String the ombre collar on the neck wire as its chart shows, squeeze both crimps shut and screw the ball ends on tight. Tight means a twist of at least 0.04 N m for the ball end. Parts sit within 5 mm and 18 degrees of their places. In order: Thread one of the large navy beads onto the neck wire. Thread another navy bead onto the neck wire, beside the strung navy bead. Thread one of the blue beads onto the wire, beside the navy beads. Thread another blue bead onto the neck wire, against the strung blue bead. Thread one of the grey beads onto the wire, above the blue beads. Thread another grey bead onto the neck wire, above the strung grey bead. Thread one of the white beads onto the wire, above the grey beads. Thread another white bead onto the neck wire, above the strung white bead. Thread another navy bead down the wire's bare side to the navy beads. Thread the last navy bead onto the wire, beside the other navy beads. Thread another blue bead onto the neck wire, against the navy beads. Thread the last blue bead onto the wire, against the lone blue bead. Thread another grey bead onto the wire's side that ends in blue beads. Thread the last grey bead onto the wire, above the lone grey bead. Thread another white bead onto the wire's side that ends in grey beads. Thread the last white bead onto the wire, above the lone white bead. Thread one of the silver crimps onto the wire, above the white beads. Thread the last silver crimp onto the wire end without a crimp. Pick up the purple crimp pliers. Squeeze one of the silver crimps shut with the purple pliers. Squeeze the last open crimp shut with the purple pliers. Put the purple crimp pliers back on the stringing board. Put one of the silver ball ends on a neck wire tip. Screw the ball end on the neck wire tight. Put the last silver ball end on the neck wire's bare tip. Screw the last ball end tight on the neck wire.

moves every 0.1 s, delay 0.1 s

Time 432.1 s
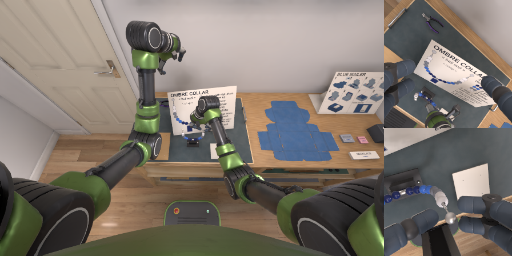C560 R517694359526596496596474488018t500482630i512517630m488517631e546647277 L479609390493591541581482555072t500545645i512457647m488456646e459630306

R510474515503505501500t500489500i500511500m500511500
R523474524505507501500i500509500
R532473530506509502500
R538470531507509501500
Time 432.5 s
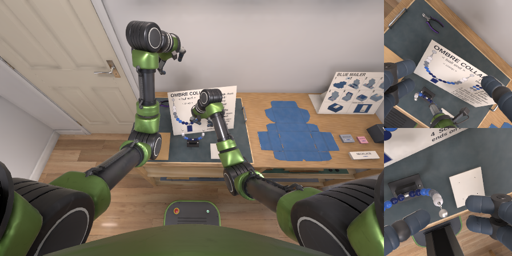C560 R520685364525597498595475482036t500473630i512526631m488526631e547646281 L479609390493591541581482555072t500545645i512457647m488456646e459630306

R540469531508510501500
R542468529508510501500
R543468527508510501500
R543469523507510501500
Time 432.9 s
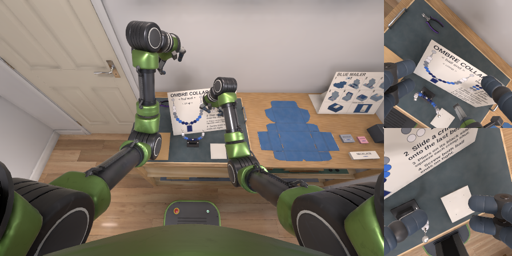C560 R534674376523597504593479469039t500471630i512528631m488528631e550643287 L478609390493591541581482555072t500545645i512457647m488456646e459630306

R541470521507509500500
R536474516506508500500
R529479512505506499500
R520486507503504499500
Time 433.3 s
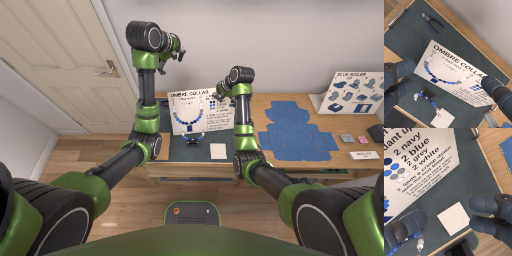C560 R549663385523597510588483456039t500471630i512528631m488528631e555641292 L478609390493591541581482555072t500545645i512457647m488456646e459630306

hold
hold
R500499499501500500500
hold
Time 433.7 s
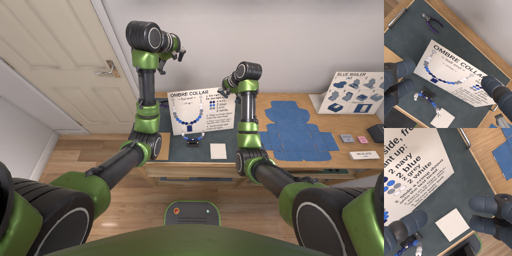C560 R554660387524596511587484453039t500471630i512528631m488528631e557640294 L478609390493591541581482555072t500545645i512457647m488456646e459630306

hold
hold
hold
hold
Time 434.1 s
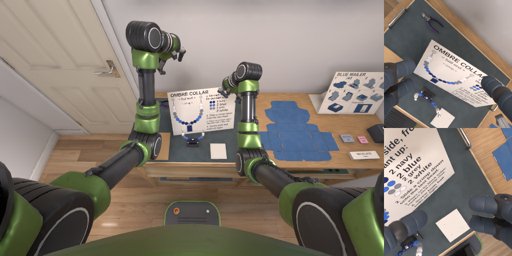C560 R554660387524596512587484453039t500471630i512528631m488528631e557640293 L478609390493591541581482555072t500545645i512457647m488456646e459630306

hold
hold
hold
hold
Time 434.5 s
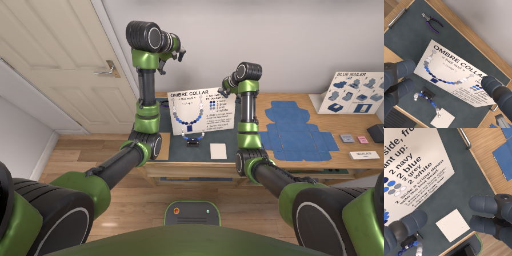C560 R554660387524596512587484453039t500471630i512528631m488528631e557640293 L478609390493591541581482555072t500545645i512457647m488456646e459630306

hold
hold
hold
hold
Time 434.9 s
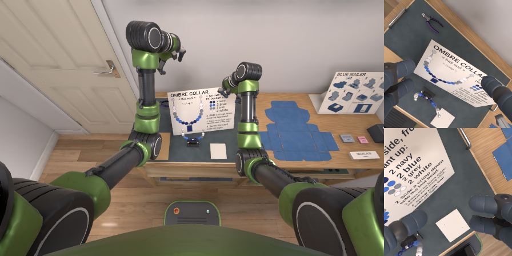C560 R554660387524596512587484453039t500471630i512528631m488528631e557640293 L478609390493591541581482555072t500545645i512457647m488456646e459630306

done
